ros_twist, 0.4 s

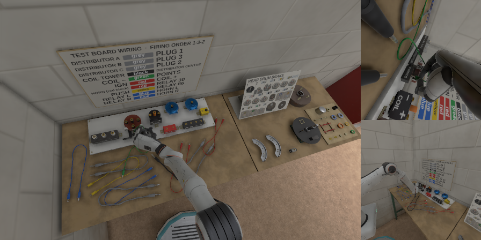R 834 328 76, 94 11 -33, -10 99 4, 0, tips 25 52 155, 26 77 157, 10 64 89, -14 62 79, -31 59 72. Base. Camera 445 240 989, 43 -14 -89, -9 -99 11

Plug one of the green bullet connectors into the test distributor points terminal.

twist: {linear: {x: 0.000, y: 0.000, z: -0.012}, angular: {x: -0.01, y: -0.02, z: 0.00}}
gripper: {position: 0.000}
thumb: {thumb_x: 0.000, thumb_y: 0.000, thumb_z: 0.000}
index: {index_x: 0.000, index_y: 0.000, index_z: 0.000}
middle: {middle_x: 0.000, middle_y: 0.000, middle_z: 0.000}
ring: {ring_x: 0.000, ring_y: 0.000, ring_z: 0.000}
little: {little_x: 0.000, little_y: 0.000, little_z: 0.000}
cmd_vel: {linear: {x: 0.000, y: 0.000}, angular: {z: 0.000}}
